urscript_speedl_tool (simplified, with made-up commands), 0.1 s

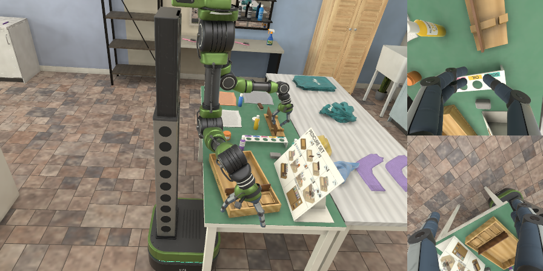R 193 790 689, 0 100 0, -89 0 46, 126, tips 0 -75 146, 12 74 147, -12 74 147. L 537 919 1567, -19 98 1, 93 18 -33, 27, tips 0 23 146, 12 -22 146, -12 -21 147. Base. Camera 1866, 4 56 83, 100 -7 0

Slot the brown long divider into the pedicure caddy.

right: speedl(in_tool([0.000, 0.000, 0.000, 0.00, 0.00, 0.00]), a=5)
right: rq_move(0)
right: set_thumb([0.000, 0.000, 0.000])
right: set_index([0.000, 0.000, 0.000])
right: set_middle([0.000, 0.000, 0.000])
left: speedl(in_tool([0.205, -0.028, -0.016, -0.22, 0.01, -0.35]), a=5)
left: rq_move(200)
left: set_thumb([0.000, 0.000, 0.000])
left: set_index([0.000, 0.000, 0.000])
left: set_middle([0.000, 0.000, 0.000])
set_base([0.000, 0.000, 0.00])
